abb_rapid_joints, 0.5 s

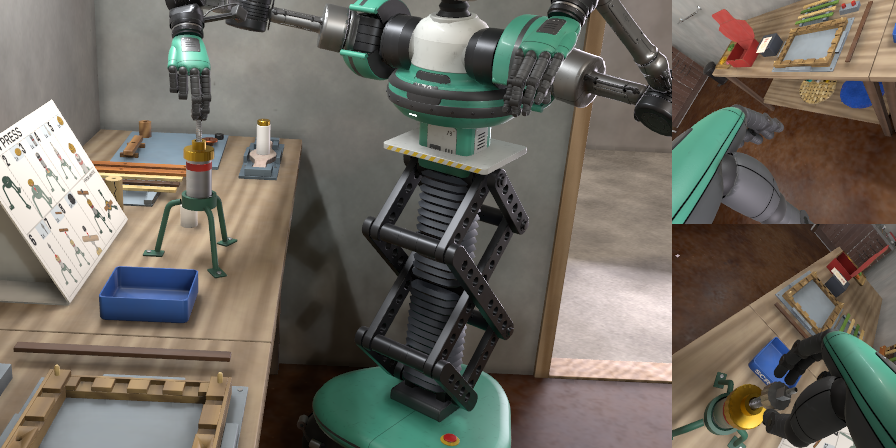R joints 110 45 -94 74 114 -65 -28, 603 -185 1102, 0 -1 -100, 58 81 -1, 34, tips 16 22 124, 23 71 125, 7 71 125, -10 41 65, -22 40 58. L joints 41 80 6 114 83 -98 22, 417 397 1198, 0 0 -100, -100 0 0, 96, tips 15 12 123, 21 -106 124, 4 -106 125, -13 -107 122, -28 -104 102. Torso joints 272. Base. Camera 1637 1009 1472, -73 -59 -35, -65 76 5
T_ROB_R: MoveAbsJ [109.6,45.4,-94.0,74.4,113.8,-65.2,-27.7], vmax, fine, tool0;
T_ROB_R: g_MoveTo 34.0;
T_ROB_R: Set_thumb [15.5,22.3,124.2];
T_ROB_R: Set_index [23.3,71.2,125.0];
T_ROB_R: Set_middle [6.6,71.3,125.1];
T_ROB_R: Set_ring [-9.8,40.6,64.9];
T_ROB_R: Set_little [-21.8,39.5,58.4];
T_ROB_L: MoveAbsJ [40.6,80.4,6.4,113.5,82.9,-97.6,22.4], vmax, fine, tool0;
T_ROB_L: g_MoveTo 96.0;
T_ROB_L: Set_thumb [15.0,12.0,123.1];
T_ROB_L: Set_index [21.1,-105.7,124.2];
T_ROB_L: Set_middle [4.0,-106.2,125.3];
T_ROB_L: Set_ring [-12.5,-106.9,121.5];
T_ROB_L: Set_little [-28.1,-104.4,102.2];
Set_torso [272.3];
Set_base [0.0,0.0,0.0];

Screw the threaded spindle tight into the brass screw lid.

T_ROB_R: MoveAbsJ [103.4,26.9,-84.4,39.5,124.4,-95.4,-79.0], vmax, fine, tool0;
T_ROB_R: g_MoveTo 33.1;
T_ROB_R: Set_thumb [15.5,22.6,124.2];
T_ROB_R: Set_index [22.9,71.8,125.5];
T_ROB_R: Set_middle [6.6,71.4,125.0];
T_ROB_R: Set_ring [-9.8,40.7,65.7];
T_ROB_R: Set_little [-20.8,39.6,59.1];
T_ROB_L: MoveAbsJ [40.6,80.4,6.5,113.7,83.0,-97.7,22.5], vmax, fine, tool0;
Set_base [0.1,0.1,0.0];
